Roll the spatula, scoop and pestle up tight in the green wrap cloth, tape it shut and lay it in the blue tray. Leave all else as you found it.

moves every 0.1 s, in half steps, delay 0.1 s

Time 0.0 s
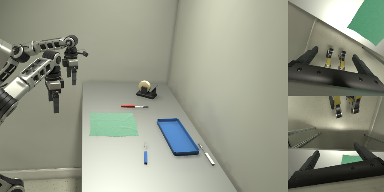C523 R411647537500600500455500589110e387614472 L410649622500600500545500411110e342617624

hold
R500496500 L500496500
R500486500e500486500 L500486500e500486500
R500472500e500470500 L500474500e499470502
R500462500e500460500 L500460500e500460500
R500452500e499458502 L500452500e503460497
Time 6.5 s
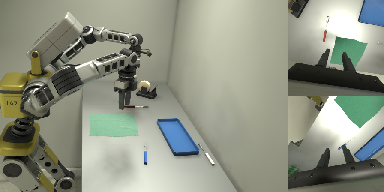C523 R490638530500600500549500587040e444590475 L494644631500600500516500401040e427593659

R559582491500564500500e540544505 L498592553e499554551
R558584493500564498500e539544507 L500592553500502500500e496548540
R558584493500564498500e537544511 L498592553500502500500e497552538
R559584491500564498500 L497588548500502500500e497558536
R560584493500564498500e534542523 L500554531e498534520
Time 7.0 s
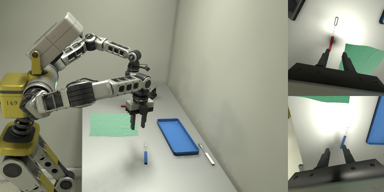C523 R507662527500600500590500543040e455602477 L493670645500600500514500401040e427607671

R554576492500560500500e535548521 L500516510
R532546494500536500500
R511514498500512498500
hold
R500498500
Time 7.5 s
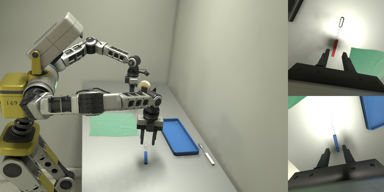C523 R517677526500600500600500502040e462611481 L493677649500600500513500401040e426611674

R500504500 L500504500
R502528502500502500500 L500530500500502500500
R501554504500504500500 L498556502500504500500
R503564505500506500500 L500564502500504500500
R504560503 L500558502
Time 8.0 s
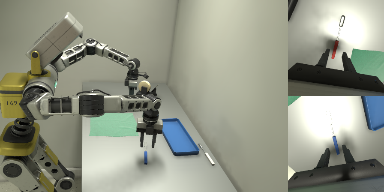C523 R518683526500600500600500501040e463613481 L493683649500600500512500401040e427614674

R502552502500502500500 L498552502500502500500
R500544502 L500544500
R500528500 L500526500
L500510500
R500506500
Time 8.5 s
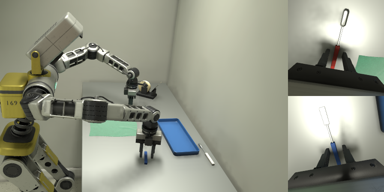C523 R518696527500600500600500499040e465619483 L493696649500600500510500401040e429620675

hold
R500506500500500500460 L500506500500500500460
hold
hold
hold
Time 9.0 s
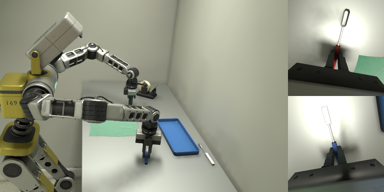C523 R518696527500600500600500499012e465619483 L493696650501600500510500401012e429620675

hold
hold
R499460504 L502470500
R495418513 L507438503
R481422547500496500500e496456520 L528436511e510476481
R468458582500494500500 L551460522
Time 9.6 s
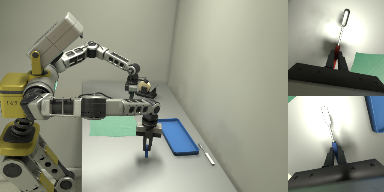C523 R516684531501600500600499500012e464613484 L496686651501600500510500401012e429616673

R465488597500492502500 L569486531
R461502600500492502500 L570500530
R458508602500492500500 L541502518
R460506602500492498500 L513500507
R460506602500492500500e511494573 L502500502
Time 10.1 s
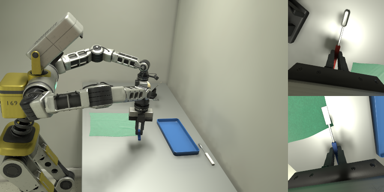C523 R505683559500600499600500507012e468610500 L508684656500600500510500401012e437620665

R460508602502492500500e508496577
R461508600502492500500
R461510598500492500500
R465520587500492500500
R473532568
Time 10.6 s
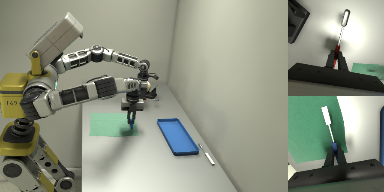C523 R495686584500600499599500514012e469611518 L509685656500600500510500401012e437620665

R487542538502498500500
R495548513
R500534500
hold
R500502498
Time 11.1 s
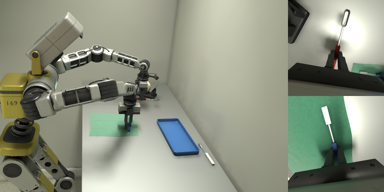C523 R493695591500600500599500516012e470617526 L509685656500600500510500401012e437620665

hold
R500500500
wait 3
R500498500500500498510
R500492500500500498506
R500470500
R503452494500500500516 L497498493500496500500
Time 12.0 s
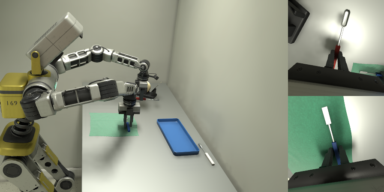C523 R493695591501600500599499516018e470617526 L508685656500600500510500401012e437620665

R524460462500500498500e496472467 L488488467500476500500
R542480427501502494500 L479478439500456500500
R552488410501504492500 L473484417500444500500
R554490410502504490500 L469498407500436500500e501466484
R553490412500504490500 L467506404500432502500
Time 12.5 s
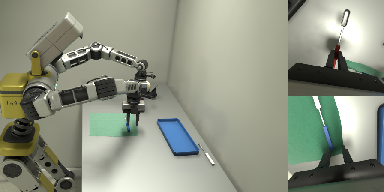C523 R502686575505600501599494514034e469610510 L504682642500600500544500410012e436613664

R551490412500504492500 L469506405498432500500
R553490412501502492500 L469508407498432500500
R554490410502502490500 L467506406500432500500
R552490410500504490500 L467506404500432500500e513472454
R551490412500504492500 L469506405498432500500e514472448
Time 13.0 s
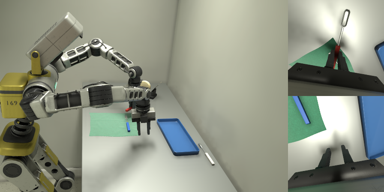C523 R517683551514599502598486511034e466611492 L495684615500600501589500455012e439606654

R553488412500504492500 L469508409498434500500
R553488412500504490500e485502461 L470510411500436500500
R553490412500504490500 L474520424500446500500
R553488412502504490500 L480532443498460500500
R551490412500504492500 L489544471498478500500
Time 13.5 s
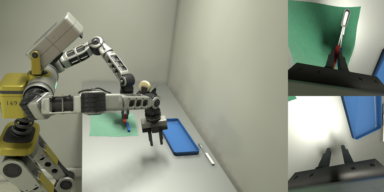C523 R531680526523597502597477507034e462613481 L487688592500600500600500509012e443603640

R553490412500504492500 L498546491500492500500
R553490412500504490500 L500530500
R552490410500504490500 L500510500500500500510
R552488410500502490500 L500500500500500500506
R548488418500502492500 L500494500
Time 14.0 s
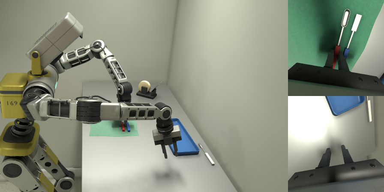C523 R545678504530595501595470504034e461617477 L486695590500600500599500516022e445606638

R530494451499502494500 L502470500
R511498486 L503448507500500500524
L510450532e481474523
L519464563
L525480582
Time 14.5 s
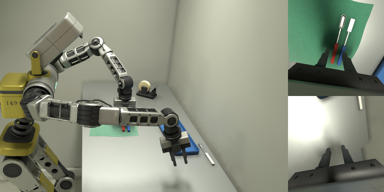C523 R551676492534594501594466503034e462619477 L487686595500600500599500516042e441601643

L528492591e486522563
L527498595e486528561
L529500595
L529498593e487526544
L527498593e487532544
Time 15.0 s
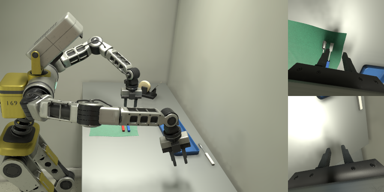C523 R551676493534594501594466503034e462620477 L494684617500600500599500516042e438606656

L529498595
L526498588
L514500554
L505500517
hold
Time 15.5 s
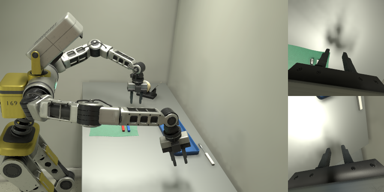C523 R551676493534594501594466503034e462620477 L501683640500600500599500516042e435612665

hold
hold
hold
B504500505
B516500517
B532501533
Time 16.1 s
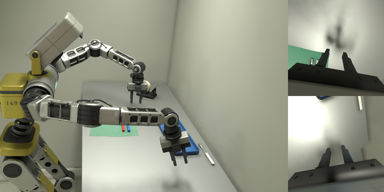C523 R552676493535594501594465504034e463620477 L501683641500600500599500517042e435612665

R505504505 B544502544
L503504505 B547502547
R499500502 B541501541
B527501528
L497498497 B511500511
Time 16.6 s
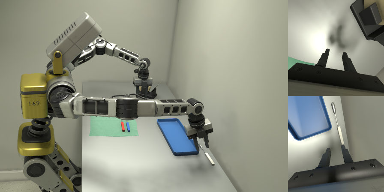C523 R584676530534594506592466519034e500620500 L510684666500600500595500533042e440612680

R496496494 L498496495
hold
hold
hold
hold
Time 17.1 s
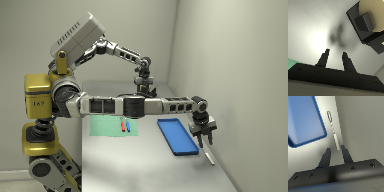C523 R585676531534594507592466519034e500620499 L510683667500600500594500533042e441612680

hold
R511528504500498500496
R522554509
R524562509499496502500
R522554509
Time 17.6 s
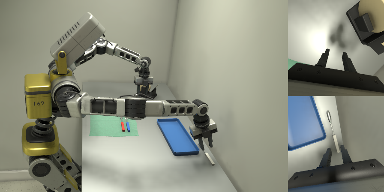C523 R588684532533594507592466520030e503625505 L510683667500600500594500533042e441612680

R515546506
R511538504
R506524500
R503512499501500498495
R500506500
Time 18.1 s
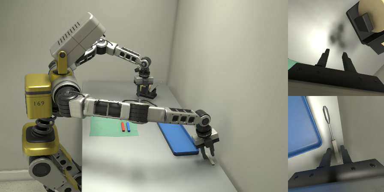C523 R591693533533594507592466522030e504631509 L510683667500600500594500533042e441612680

R500508500500500500495
hold
R500506500500500500495
hold
R501506498500500500495
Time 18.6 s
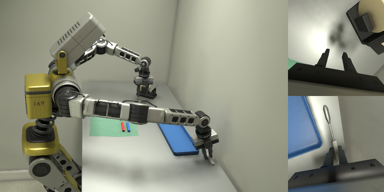C523 R591694533534594508591466521015e504631509 L510683667500600500594500533042e441612680

hold
hold
R498484499
R494460500499500502496
R483436500
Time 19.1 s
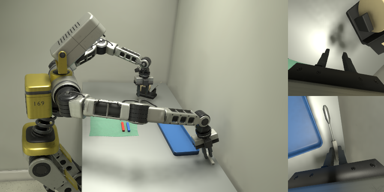C523 R591692533533594508591466522014e504631508 L510683667500600500594500533042e441612680

R467432507
R448452530499498504500
R430476555499498508500
R421492568498498510500e489466489
R420500570498498510500e492470499
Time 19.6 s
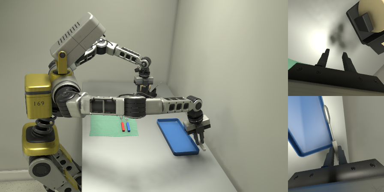C523 R578680541530595507592469523014e500620500 L510683667500600500594500533042e441612680

R419502572498496510500e495474507
R419504572496496509500e498480512
R419502572496498509500e501482520
R418502574498498510500e502482524
R418500574498496510500
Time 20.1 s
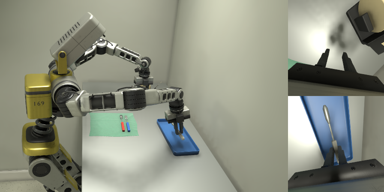C523 R555680561522597505594478526014e499613502 L510683667500600500594500533042e441612680

R417502571498496510500
R420502570498498510500
R420502570498498510500
R419502572496496509500
R419502572497496507500e501484558
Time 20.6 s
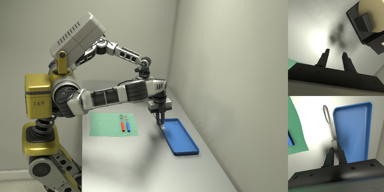C523 R532681581513599503595487529014e500609512 L510683667500600500594500533042e441612680

R419502572499498508500e499484559
R419500572499498508500
R417502571498496510500
R419502572498496510500
R420502570498498510500
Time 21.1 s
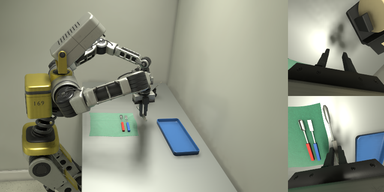C523 R508681603504600501595496532014e500606533 L510683667500600500594500533042e441612680

R424502565497498507500
R455500541499498504500
R486500514
hold
hold
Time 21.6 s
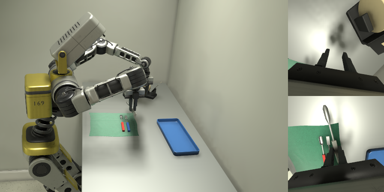C523 R497682612500600500594500533014e498607543 L510683667500600500594500533042e441612680

R500500500 B498500499
B490500490
B476501474
B462501460
R497496495 L497496495 B454502453
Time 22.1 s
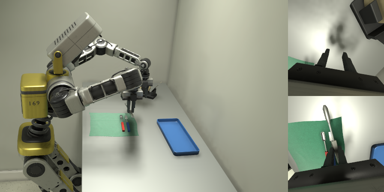C523 R493682605500600500596500528014e492607538 L508684659500600500596500528042e440612677

B455502455
B465501464
B482500480
R504502503500500502500 L504504503
L503504505
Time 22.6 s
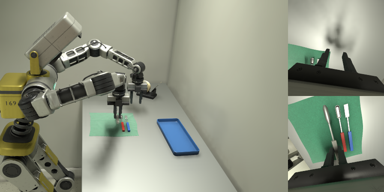C523 R478681586501600500599499516014e467607518 L501683638500600500599500516042e435612664

hold
hold
hold
hold
R500500502
hold
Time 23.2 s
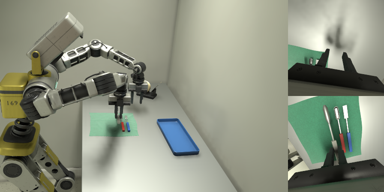C523 R479682587500600500599500516014e468607519 L502683640500600500599500516042e436612664

R500500500
R500500500500500500490
R500518500
R498544502
R498556502500498500500
R498548500
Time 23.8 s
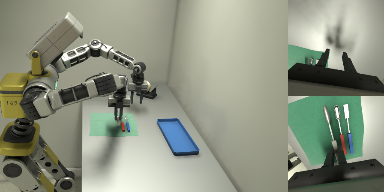C523 R479688588500600500599500516013e469611520 L501683639500600500599500516042e436612664

R498532500
R500514500500500500510
R500504500500500500508
R500498500
R500482500
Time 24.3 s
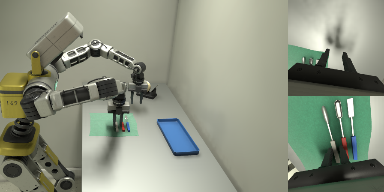C523 R479694588500600500599500517021e470613521 L501683639500600500599500516042e436612664

R500460500500500500540
R508464500500500500540
R522486500500500500540
R532502502500500500529
R532508502
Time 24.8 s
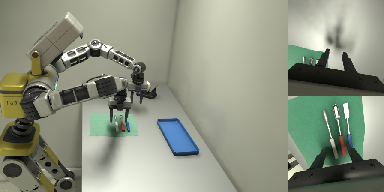C523 R481688588500600500599500517066e469611520 L501683639500600500599500516042e436612664

R522520502
R508540500
R502538500
R500520502500500500476
hold
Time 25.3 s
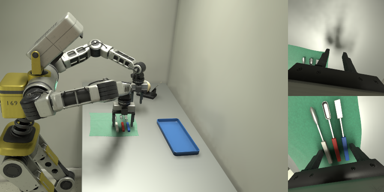C523 R486694588500600500599500517086e471616522 L502683639500600500599500516042e436612664

R500502502500500500464
hold
R499500504500500500486
hold
R499500504
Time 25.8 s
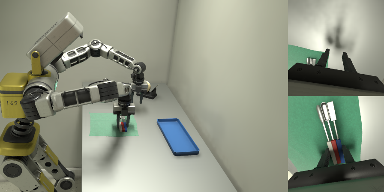C523 R486695589500600500599500517039e471617523 L501683639500600500599500516042e436612664

hold
hold
R500498500500500500512
hold
R500492500
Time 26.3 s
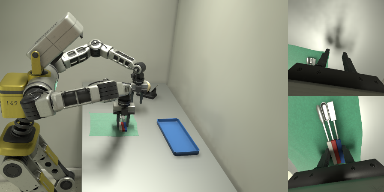C523 R486695589500600500599500517041e471617523 L501683639500600500599500516042e436612664

R500470500
R505450497500500500492e491470492
R528460479
R552482461 L499500496
R564492453 L495502475
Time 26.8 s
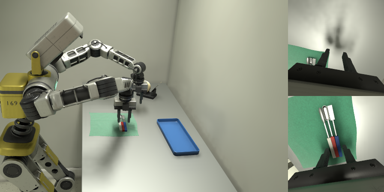C523 R490687586500600500599500517043e470613519 L501683640500600500599500516042e436612664

R564492451 L489506451
R564490451 L486506443
R559492454 L488506445500498500500
R538496472 L492504466
hold
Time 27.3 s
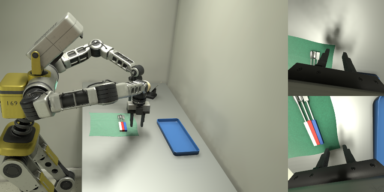C523 R507685573499600500599501517043e471615513 L498685627500600500599500517042e438611660

hold
hold
R498528500 L496528499
R496556499 L492556499
R498558502 L494558501
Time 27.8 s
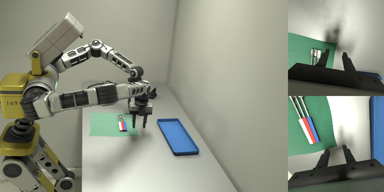C523 R507687573500600500599500517043e471616513 L498687626500600500599500517042e438612661

R498540500 L496540499
R492520499 L492520499
R488506498500500498488 L488506498500500500488
R484504497 L486506499e495490503
R484506497500500500480 L484506499500500500475
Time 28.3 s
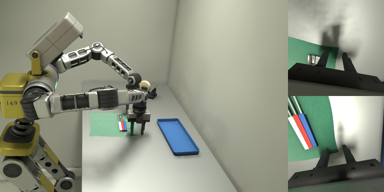C523 R505696573500600500599500517031e472620512 L495696626500600500599500517030e438615662

R486506497 L486506497
R488506498500502502492 L486506499500500500492
R491506496500500500492 L490506500500502500492
R494504497500500500495 L494506501500502502495
R494504499 L494504499
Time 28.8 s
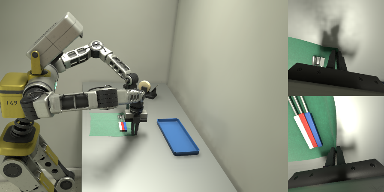C523 R502696572500600500599500517007e472619510 L492696625501600500599499517007e437613663

R496502499 L494502499
R492486499 L492486500
R488470498 L488470500
R490474498 L492474499
hold
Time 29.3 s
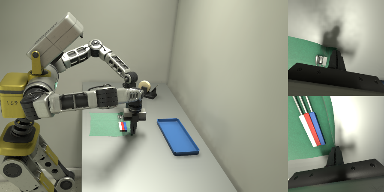C523 R500692572500600500599500517002e471616509 L490692625500600500599500516002e435611664

hold
hold
L498500500
hold
hold
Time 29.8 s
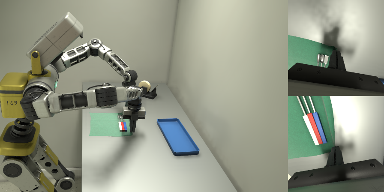C523 R499691572500600500599500516002e471616509 L490691625500600500599500516002e435611664

R486490499e494484497 L486494497
R470484496 L472492495
R462492495 L467496494
R463506493 L469504494
R467518494 L471514494
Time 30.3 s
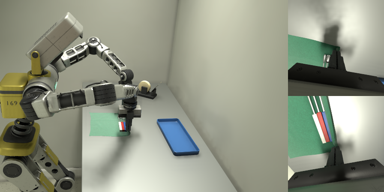C523 R492690571500600500599500516002e470613506 L483691624500600500599500516002e432609667

R472524495 L472518495e493514517
R482520497 L482516497e497518514
R490512500500500500516 L488512498500500500516
R484506497 L484506497
R474502495 L476502496
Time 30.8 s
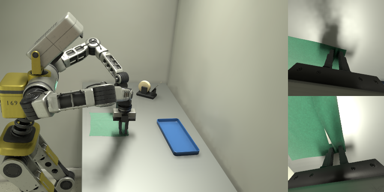C523 R487694570500600500599500516018e470613505 L478694623500600500599500516018e431611670

R469500494 L471500494
R467500494 L464500495
R465498493 L462498495
R460492495500500500524 L461492493500500500524
R450470493 L451470491
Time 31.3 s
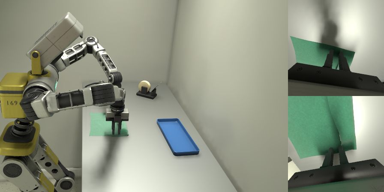C523 R478694568500600500599500516018e469611503 L469694621500600500599500516023e428610672

R439450491e481460482 L439450491
R419458485e479458484 L419458487
R404480482e481466490 L401480484
R395490483e484472497 L393490484e465480514
R401492484500500502500e487474504 L401492486e470480509
